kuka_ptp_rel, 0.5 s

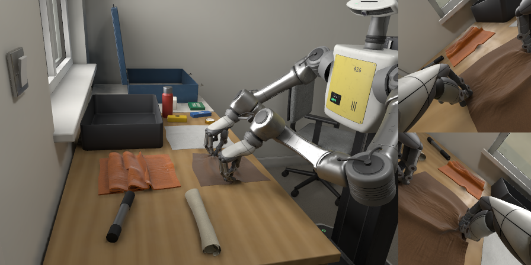R joints 39 37 -56 123 19 -93 72, 582 -105 16, 0 1 -100, 100 2 0, 0, tips 19 52 131, 25 61 136, 6 55 133, -11 46 61. L joints 49 43 -67 121 25 -85 79, 598 99 16, 0 -1 -100, -100 7 0, 0, tips 19 -54 133, 29 -56 136, 5 -37 126, -11 -47 59. Torso joints 642. Base. Camera 953 1004 551, -24 -90 -36, -97 24 5

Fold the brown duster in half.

R: PTP_REL {A1 0.17, A2 -0.11, A3 -0.28, A4 0.50, A5 -0.76, A6 -0.80, A7 0.09}
R: GRIP(16.1)
R: SET_thumb({thumb_x -3.8, thumb_y -34.8, thumb_z 11.1})
R: SET_index({index_x 3.1, index_y 19.2, index_z 5.7})
R: SET_middle({middle_x 1.8, middle_y 20.9, middle_z 6.7})
R: SET_ring({ring_x 0.1, ring_y -1.5, ring_z 7.9})
L: PTP_REL {A1 0.31, A2 -0.05, A3 0.03, A4 1.23, A5 -0.91, A6 -1.34, A7 0.48}
L: SET_thumb({thumb_x -5.2, thumb_y 42.1, thumb_z 23.1})
L: SET_index({index_x 7.6, index_y -22.7, index_z 11.5})
L: SET_middle({middle_x 2.8, middle_y -18.9, middle_z 10.6})
L: SET_ring({ring_x -0.2, ring_y 4.5, ring_z 11.6})
